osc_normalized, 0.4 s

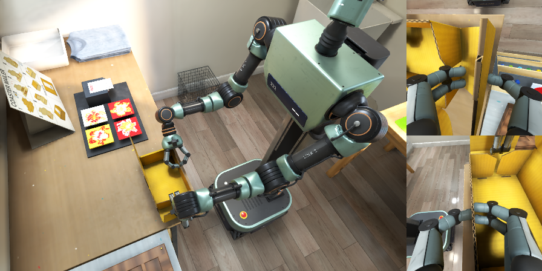R 508 -61 45, 4 79 -61, 100 -4 1, 0, tips 0 -9 128, 12 6 129, -12 6 129. L 581 112 46, 0 -28 -96, 0 96 -28, 33, tips 0 29 129, 12 -21 129, -12 -21 129. Base. Camera 700 420 1028, -30 -49 -82, -90 43 7

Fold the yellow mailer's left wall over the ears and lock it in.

[0.000, 0.000, 0.000, 0.000, 0.000, 0.000, 1.00, 0.000, 0.000, 0.000, 0.000, 0.000, 0.000, 0.000, 0.000, 0.000, -0.003, -0.101, 0.139, -0.314, -0.010, 0.004, 0.38, 0.000, -0.006, -0.001, 0.000, 0.000, 0.000, 0.000, 0.000, 0.000, 0.000, 0.000, 0.000]
